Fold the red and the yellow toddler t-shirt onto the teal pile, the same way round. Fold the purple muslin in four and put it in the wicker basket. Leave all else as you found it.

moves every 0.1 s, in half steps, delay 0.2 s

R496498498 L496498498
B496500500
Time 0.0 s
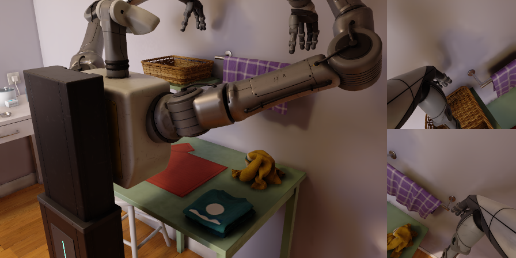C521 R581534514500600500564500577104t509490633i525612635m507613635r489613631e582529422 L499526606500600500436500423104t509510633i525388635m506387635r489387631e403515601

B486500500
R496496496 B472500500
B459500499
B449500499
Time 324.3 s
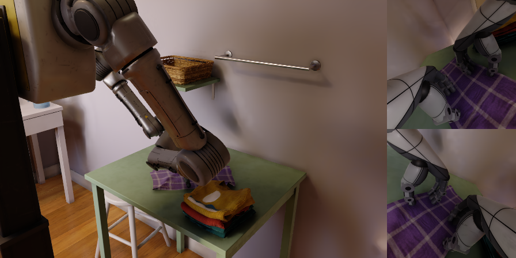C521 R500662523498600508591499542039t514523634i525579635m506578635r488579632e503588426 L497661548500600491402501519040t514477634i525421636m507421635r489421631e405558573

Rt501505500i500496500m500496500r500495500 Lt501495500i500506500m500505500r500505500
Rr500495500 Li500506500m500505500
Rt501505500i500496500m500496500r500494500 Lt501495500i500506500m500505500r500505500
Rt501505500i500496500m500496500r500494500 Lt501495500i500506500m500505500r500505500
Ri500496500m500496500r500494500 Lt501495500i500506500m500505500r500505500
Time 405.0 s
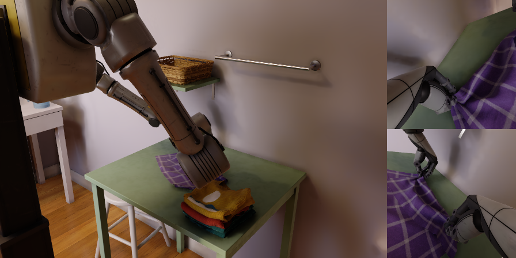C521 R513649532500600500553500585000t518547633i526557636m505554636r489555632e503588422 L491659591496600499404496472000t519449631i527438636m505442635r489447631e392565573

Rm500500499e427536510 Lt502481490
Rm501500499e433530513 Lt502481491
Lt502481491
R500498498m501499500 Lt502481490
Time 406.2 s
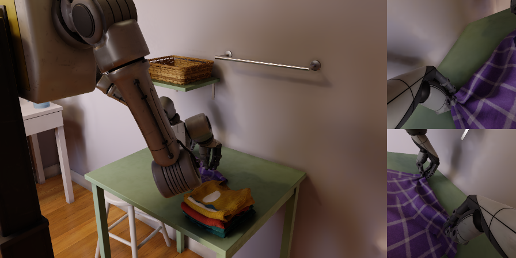C521 R512649532500600500548500588002t517542633i527560637m506558635r489560632e487596423 L491659592496600499404496472000t519449631i527438636m505442635r489447631e392565573

R494500503500464500500i498509499m500510500r500508500 Lt502481490
R494500503500464500500t500498500i498504499 Lt502481491
R496500502502462500500 Lt502481491
R496500502502462502500 Lt502481490
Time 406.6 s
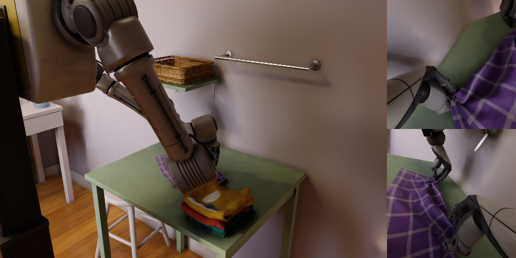C521 R512649533501600500525500597044t514520634i526581636m506579636r489581632e496592421 L491659591496600499404496472000t519449631i527438636m505442635r489447631e392565573

R496500500500464502500t500501501i499499500m501500500 Lt502481490
R498500500500464502500 Lt502481490
R498500500502464500500 Lt502481490
R498504498502464500500 Lt502481491
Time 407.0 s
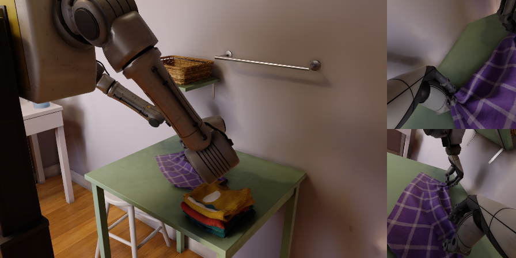C521 R511650534500600501498499600044t514520634i525581636m506581636r489581632e508585421 L491659591496600499404496472000t519449631i527438636m505442635r489447631e392565573

R498510498500464502500 Lt502481491
R500516498500464502500 Lt502481490
R500522498502464502500 Lt502481490
R500524498502468502500 Lt502481490
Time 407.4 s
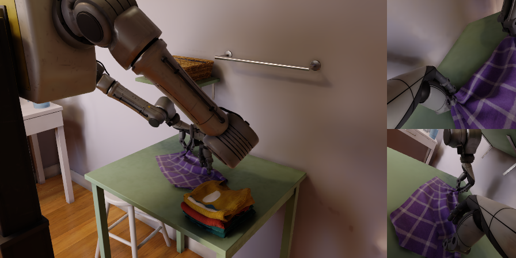C521 R511652534500600502471498596043t514521634i524580636m507581636r489581632e519576425 L491659591496600499404496472000t519449631i527438636m505442635r489447631e392565573

R502524498500478502500 Lt502481490
R500520500500490500500 Lt502481491
R496518498500496500500 Lt502481491
R496512498 Lt502481490
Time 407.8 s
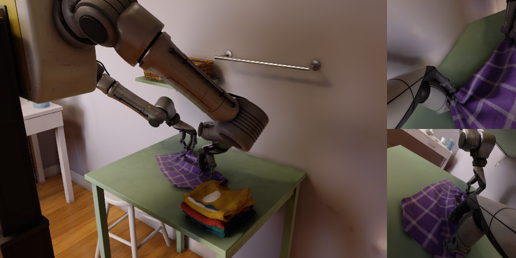C521 R511657534498600503454496589043t514521634i524580636m507581636r489581632e525569432 L492659591496600499404496472000t519449631i527438636m505442635r489447631e392565573

Lt502481490
R498500498 Lt502481490
Lt502481490
Lt502481491
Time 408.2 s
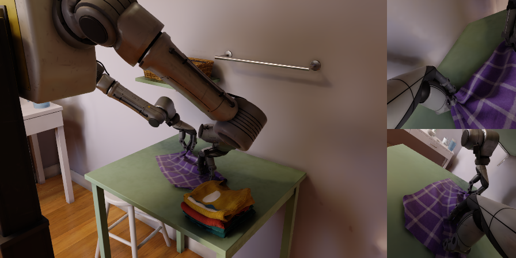C521 R511660534498600503452496588043t514521634i524580636m507581636r489581632e525569434 L491659591496600499404496472000t519449631i527438636m505442635r489447631e392565573

R498498500 Lt502481491
R498502500 Lt502481490
R498506500 Lt502481490
R498508498 Lt502481490
R498506498 Lt502481490
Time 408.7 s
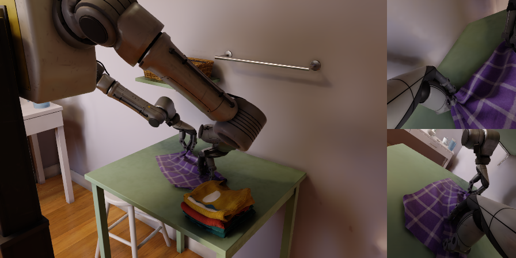C521 R511661534498600503452496588043t514521634i524580636m507581636r489581632e525569434 L491659591496600499404496472000t519449631i527438636m505442635r489447631e392565573

Lt502481491
Lt502481491
Lt502481490
Lt502481490
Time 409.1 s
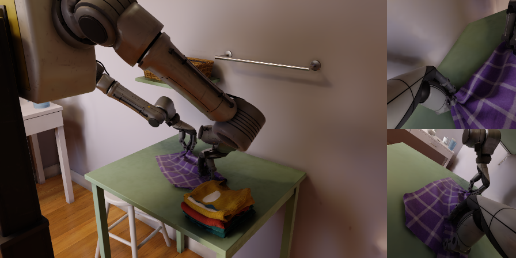C521 R511661534499600503452497588043t514521634i524580636m507581636r489581632e524570434 L491659591496600499404496472000t519449631i527438636m505442635r489447631e392565573

Rt500501500i500497500m500498500r500498500 Lt502481490
R496502498t501505500i500494500m500494500r500494500 Lt502481490
Ri500493500 Lt502481491
R496502500t501505500i500493500m500494500r500494500 Lt502481491
Rt501505500i500493500m500494500r500494500 Lt502481490
Rt501505500i500493500m500494500r500494500 Lt502481490
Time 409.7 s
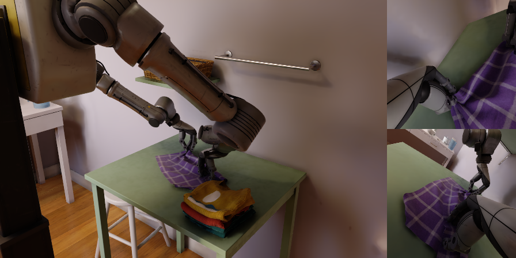C521 R511661534499600503452497588036t514523634i524575636m507576636r489576632e524570434 L491659591496600499404496472000t519449631i527438636m505442635r489447631e392565573

Rt501505500i500493500m500494500r500494500 Lt502481490
Rt501506500i500493500m500494500r500494500 Lt502481490
Rt501506500i500493500m500494500r500494500 Lt502481491
Rt501506499i500493499m500494499r500494499 Lt502481491
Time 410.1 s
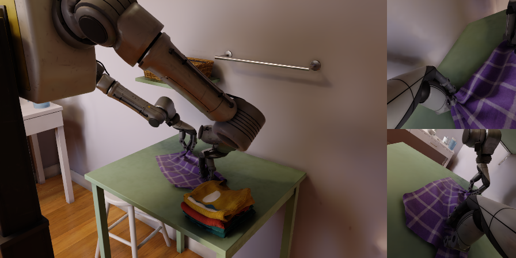C521 R511661534499600503452497588024t515527634i524566636m507569636r489569632e524570435 L491659591496600499404496472000t519449631i527438636m505442635r489447631e392565573

Rt501506499i500492499m500493499r500494499 Lt502481490
Rt501506500i500493500m500494500r500494500 Lt502481490
Ri500494499m500495500 Lt502481490
Rt501505500m500494500r500495500 Lt502481490
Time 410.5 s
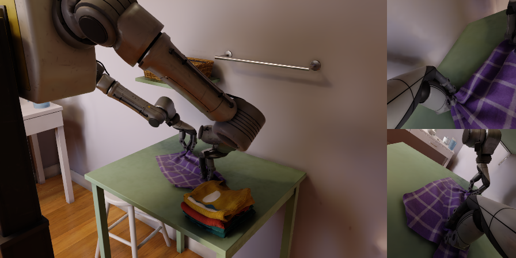C521 R511661534499600503452497588011t516532634i525557636m507561635r489561631e524570435 L491659591496600499404496472000t519449631i527438636m505442635r489447631e392565573

Rt501507499m500493499r500494500 Lt502481491
Rt501504499i501501500m499498499r500494500 Lt502481491
Rt502515496i499496498m499495497 Lt502481490
Rt503524492i497491496m499493496 Lt502481490
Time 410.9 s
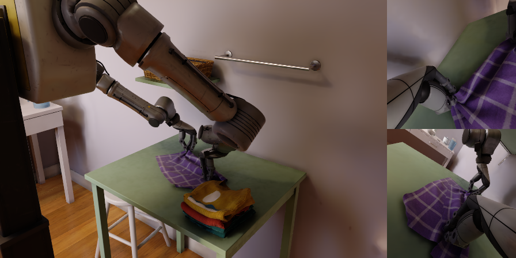C521 R511661534499600503452497588002t516534635i524549634m507556637r489555632e524570435 L491659591496600499404496472000t519449631i527438636m505442635r489447631e392565573

Rt504531487i496489494m499491495 Lt502481490
Rt503530487i497488494 Lt502481490
Rt503528487 Lt502481491
Rt503527488i495487493 Lt502481491
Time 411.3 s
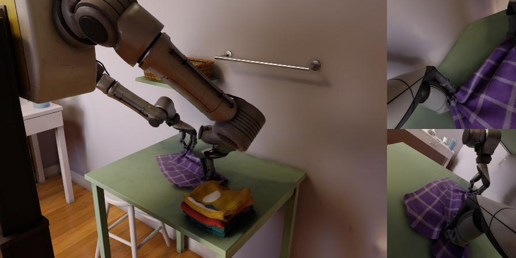C521 R511661534499600503452497588000t517539634i522548633m506553635r489551632e524570435 L491659591496600499404496472000t519449631i527438636m505442635r489447631e392565573

R496500500t503527488 Lt502481490
Rt503527488 Lt502481490
Rt503527488 Lt502481490
R496500500t503526488i494487494 Lt502481490
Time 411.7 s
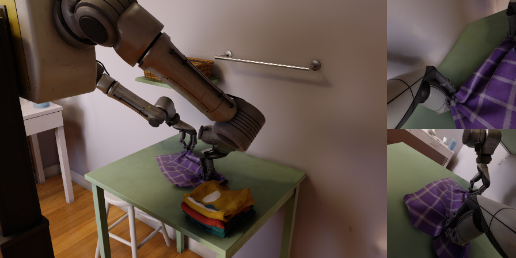C521 R511662534498600503452496588000t517542633i525549634m505553634r489551632e524570435 L491659591496600499404496472000t519449631i527438636m505442635r489447631e392565573

Rt503526488 Lt502481491
Rt503526488 Lt502481491
Rt503526488 Lt502481490
Rt503526488 Lt502481490
